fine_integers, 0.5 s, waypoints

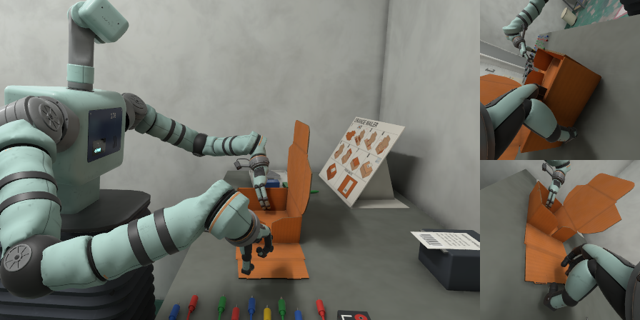R 530 -263 35, 10 15 -98, 52 83 18, 22, tips 14 15 90, 13 64 91, 5 37 62. L 543 120 27, 29 -1 -96, 0 100 -1, 44, tips 13 -11 104, 18 -68 105, 4 -68 105. Base. Camera 540 -849 368, -8 98 -20, 100 8 0
53039,-26338,3509,8502,29569,2683,2226,1370,1541,9033,1341,6383,9128,516,3671,6209,54300,11950,2672,31,28454,-147,4401,1276,-1130,10448,1756,-6794,10532,359,-6788,10525,0,0,0

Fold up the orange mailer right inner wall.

53073,-26299,3467,8503,29576,2685,2262,1358,1576,9037,1261,6413,9147,516,3683,6194,53901,11757,2564,-379,29092,368,5966,1268,-393,10454,1762,-7474,10539,354,-7459,10528,-1,-4,0
